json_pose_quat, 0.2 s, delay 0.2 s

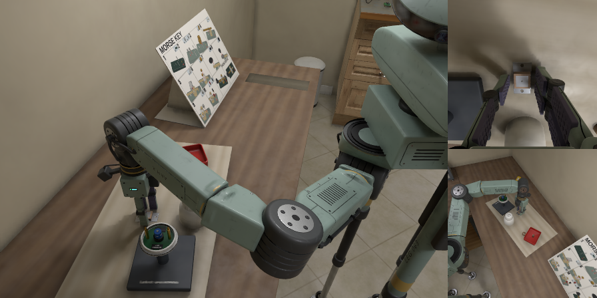R 743 48 33, 0 0 -100, -1 -100 0, 38. Base. Camera 553 578 664, 0 -77 -63, -100 0 0
{"arm": {"position": [0.743, 0.048, 0.033], "rotation": [0.001, 1.000, -0.005, 0.000], "gripper": 0.038}, "base": [0.000, 0.000, 0.000]}

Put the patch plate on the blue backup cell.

{"arm": {"position": [0.744, 0.047, 0.031], "rotation": [0.001, 1.000, -0.006, 0.001], "gripper": 0.016}}
